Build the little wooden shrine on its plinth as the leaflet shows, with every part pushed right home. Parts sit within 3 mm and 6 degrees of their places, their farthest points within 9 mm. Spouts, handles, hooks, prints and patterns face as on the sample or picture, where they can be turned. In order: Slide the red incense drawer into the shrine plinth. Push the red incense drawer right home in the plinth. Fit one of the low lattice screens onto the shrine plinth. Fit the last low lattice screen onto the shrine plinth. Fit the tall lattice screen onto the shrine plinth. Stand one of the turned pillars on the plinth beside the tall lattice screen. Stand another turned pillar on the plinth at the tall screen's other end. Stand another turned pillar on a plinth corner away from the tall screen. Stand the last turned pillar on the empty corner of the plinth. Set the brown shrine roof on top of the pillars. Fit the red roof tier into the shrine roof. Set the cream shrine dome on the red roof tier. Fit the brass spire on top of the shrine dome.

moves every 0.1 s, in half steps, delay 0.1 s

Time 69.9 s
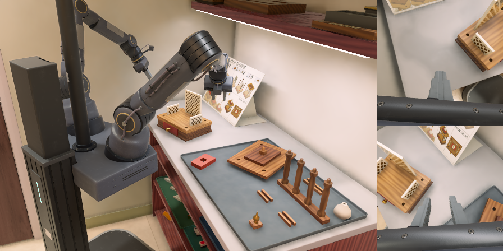C525 R533626579513582556597500478034e504552476 L453635668550586502496504400000e376541621

R561508408498538499500
R561510408498538499500
R563510405500538500500
R563510405500536500500
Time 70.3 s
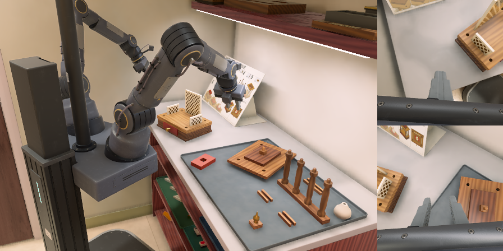C525 R546628560528582550587500451034e492546470 L453635668550586502496504400000e376541621

R565510406497538500500
R564510407497538500500
R565510406500538500500
R562508409500538500500
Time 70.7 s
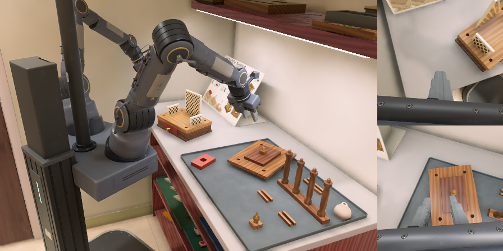C525 R560630539540583539570500428034e487544468 L453635668550586502496504400000e376541621

R562504409497538500500
R559500414497538500500
R555500416500538500500
R553498417500538500500
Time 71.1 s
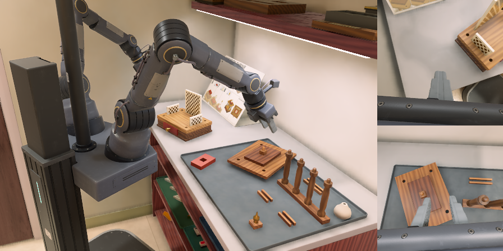C525 R574632520549583526547500412034e487544468 L453635668550586502496504400000e376541621

R548498423499536502500
R540500437499530502500
R528504456498522499500
R516508474498514499500
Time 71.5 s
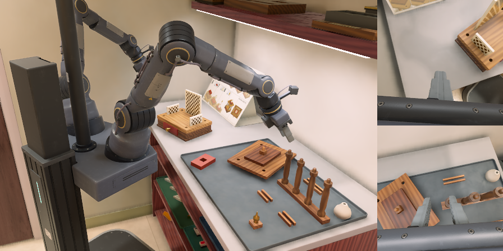C525 R585632503553584512522500402034e490546469 L453635668550586502496504400000e376541621

R504504488
R499500494500502500500
hold
R497498500
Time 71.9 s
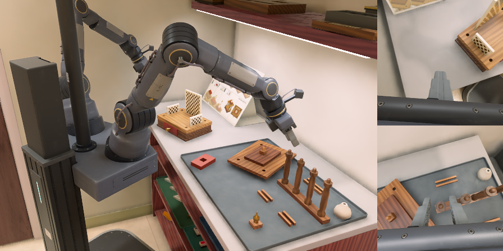C525 R588633500554584509516500401034e492547469 L453635668550586502496504400000e376541621

R497500500
R497506500
R497514500
R498526499
R498532499
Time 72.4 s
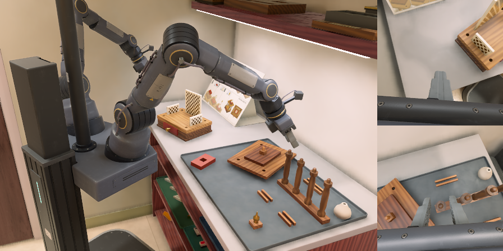C525 R588635500554584508516500401034e493547469 L453635668550586502496504400000e376541621

R497530498
R496520499
R497510500
hold
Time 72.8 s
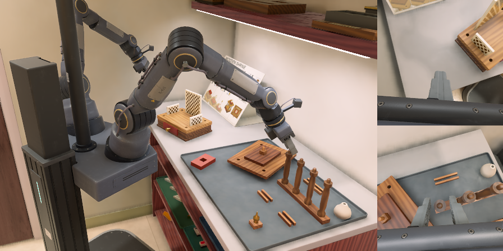C525 R587641500554584509516500401034e496549468 L453635668550586502496504400000e376541621

hold
R497498500500500500466
hold
hold
R497496498
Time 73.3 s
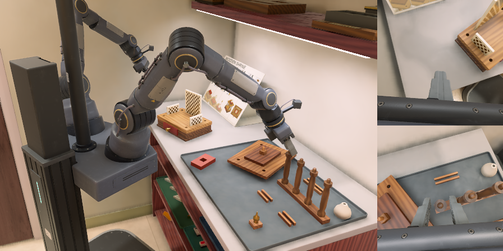C525 R588642500554584509516500401028e496549469 L453635668550586502496504400000e376541621

hold
R498498499
hold
R498492499
R497482500
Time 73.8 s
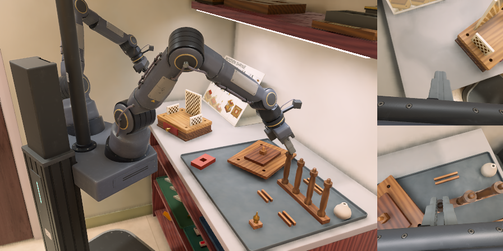C525 R588642500554584509516500401010e496549468 L453635668550586502496504400000e376541621

R497470500
R498464499
R498468499
R497478500
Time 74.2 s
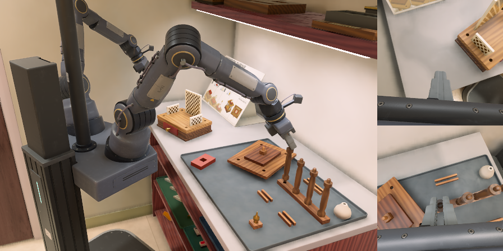C525 R588637500554584508516500401010e493548469 L453635668550586502496504400000e376541621

R498488499
hold
hold
hold
